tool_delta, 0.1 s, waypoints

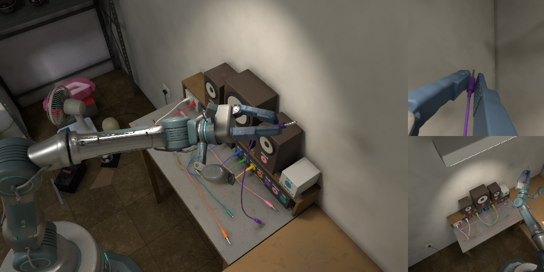R 142 559 466, 92 -32 -22, -13 28 -95, 12. Base. Camera 1167, -2 78 62, 100 3 0

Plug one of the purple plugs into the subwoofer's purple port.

R504471463507496501488 B500500500
